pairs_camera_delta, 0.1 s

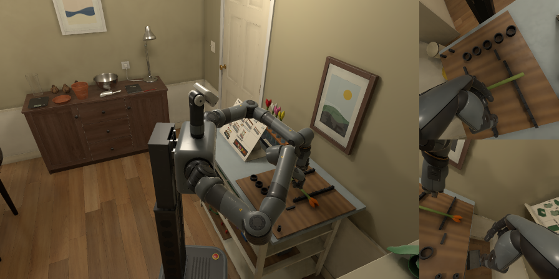R 380 217 1271, -1 82 57, 100 4 -3, 15, tips 17 25 123, 25 68 125, 6 44 75, -13 40 67. L 544 138 1577, 60 39 70, 53 -85 1, 27, tips 16 -26 123, 25 -68 124, 6 -69 125, -13 -40 67. Base. Camera 1186, 0 -83 -56

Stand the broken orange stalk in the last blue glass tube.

R: position x=+0 y=+0 z=+0 grip=-1 thumb thumb_x=+0 thumb_y=+0 thumb_z=+0 index index_x=+0 index_y=-1 index_z=+0 middle middle_x=+0 middle_y=+0 middle_z=+0 ring ring_x=+0 ring_y=+0 ring_z=-1 | L: position x=-4 y=+14 z=-21 rotation rx=-0.8 ry=+1.4 rz=+9.5 grip=+1 thumb thumb_x=+0 thumb_y=+0 thumb_z=+0 index index_x=+0 index_y=+0 index_z=+0 ring ring_x=+0 ring_y=+0 ring_z=+0 | base forward=+0 left=+0 turn_left=+0.0
